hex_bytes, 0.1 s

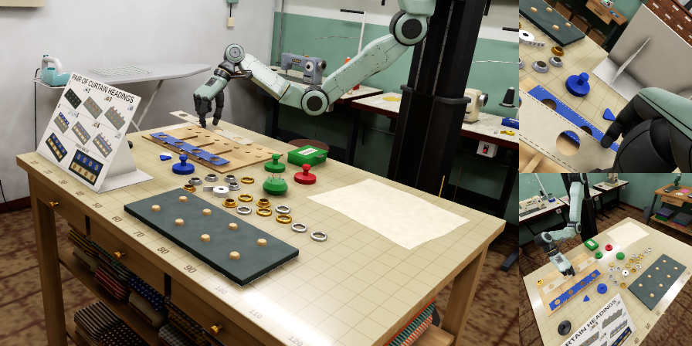R -148 484 1662, -1 100 0, -68 -1 -73, 20, tips 20 29 149, 20 83 151, 9 54 76, -14 51 68. Base. Camera 595, 3 37 93, 100 -7 0

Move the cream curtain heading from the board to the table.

9308427EE8037F881CF55800800800800800800800800800800800800800800800
